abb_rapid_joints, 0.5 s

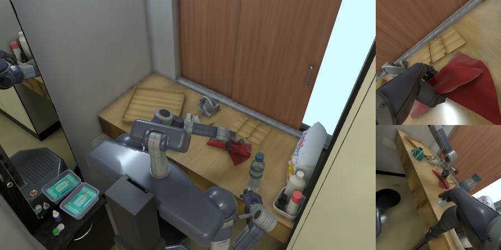R joints -50 -25 93 136 77 -100 -41, 293 -231 932, 15 15 -98, 71 67 21, 96, tips 15 -12 123, 21 105 125, 4 106 125, -13 107 122, -28 104 102. L joints 11 78 -105 59 48 -58 78, 650 60 813, 1 0 -100, -98 -18 -1, 40, tips 15 -22 124, 21 -78 125, 4 -76 125, -13 -77 122, -28 -77 109. Torso joints 550. Base. Camera -453 -498 2235, 55 43 -72, 60 -80 -1
T_ROB_R: MoveAbsJ [-50.4,-24.5,93.0,136.3,76.9,-100.1,-41.4], vmax, fine, tool0;
T_ROB_R: g_MoveTo 96.0;
T_ROB_R: Set_thumb [15.0,-12.2,123.0];
T_ROB_R: Set_index [21.0,104.7,124.6];
T_ROB_R: Set_middle [3.6,106.0,125.2];
T_ROB_R: Set_ring [-12.8,106.7,121.5];
T_ROB_R: Set_little [-28.1,104.4,102.2];
T_ROB_L: MoveAbsJ [11.2,78.4,-105.0,59.5,48.3,-57.6,78.0], vmax, fine, tool0;
T_ROB_L: g_MoveTo 40.2;
T_ROB_L: Set_thumb [15.4,-22.1,123.8];
T_ROB_L: Set_index [21.1,-78.1,125.3];
T_ROB_L: Set_middle [4.2,-76.4,125.1];
T_ROB_L: Set_ring [-12.6,-77.2,121.9];
T_ROB_L: Set_little [-27.8,-76.6,108.8];
Set_torso [550.1];
Set_base [0.0,0.0,0.0];

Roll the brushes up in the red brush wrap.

T_ROB_R: Set_thumb [15.2,-11.9,123.5];
T_ROB_R: Set_index [21.0,105.9,124.4];
T_ROB_R: Set_middle [3.7,106.2,125.2];
T_ROB_R: Set_ring [-12.7,106.3,121.6];
T_ROB_R: Set_little [-28.0,104.6,102.3];
T_ROB_L: g_MoveTo 37.5;
T_ROB_L: Set_thumb [15.3,-23.2,123.4];
T_ROB_L: Set_index [21.1,-76.9,125.2];
T_ROB_L: Set_middle [4.2,-74.4,125.1];
T_ROB_L: Set_ring [-12.7,-77.1,121.9];
T_ROB_L: Set_little [-27.8,-73.3,108.8];
